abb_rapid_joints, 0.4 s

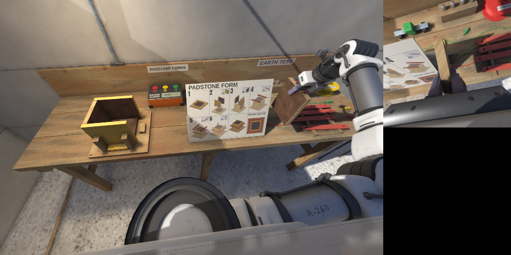R joints 90 95 -79 70 -81 79 -19, 681 -515 257, 41 -1 -91, -2 -100 0, 18. Torso joints 665. Base. Camera 244 -9 648, 60 -7 -80, -11 -99 0
MoveAbsJ [90.5,95.3,-79.2,69.6,-81.1,79.2,-19.2], vmax, fine, tool0;
g_MoveTo 17.8;
Set_torso [665.3];
Set_base [0.0,0.0,0.0];

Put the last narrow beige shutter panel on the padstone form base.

MoveAbsJ [86.3,105.3,-73.9,60.5,-75.6,88.5,-20.2], vmax, fine, tool0;
g_MoveTo 0.1;
